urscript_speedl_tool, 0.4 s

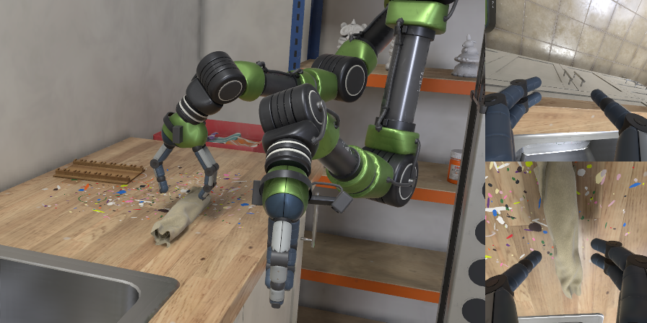R -100 354 1061, 1 100 0, 97 -1 -25, 67, tips 0 -43 146, 12 41 146, -12 42 146. L 62 343 652, -3 97 -24, -11 -24 -96, 68, tips 0 43 145, 12 -42 147, -12 -42 146. Base. Camera 1330, 1 27 96, 100 -5 0

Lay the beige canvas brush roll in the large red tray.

speedl(in_tool([0.085, 0.002, -0.047, 0.02, -0.01, 0.03]), a=5) # right
rq_move(117) # right
set_thumb([0.000, 0.000, 0.000]) # right
set_index([0.000, 0.000, 0.000]) # right
set_middle([0.000, 0.000, 0.000]) # right
speedl(in_tool([-0.055, -0.038, -0.114, 0.05, -0.05, 0.21]), a=5) # left
rq_move(117) # left
set_thumb([0.000, 0.000, 0.000]) # left
set_index([0.000, 0.000, 0.000]) # left
set_middle([0.000, 0.000, 0.000]) # left
set_base([0.000, 0.000, 0.000])
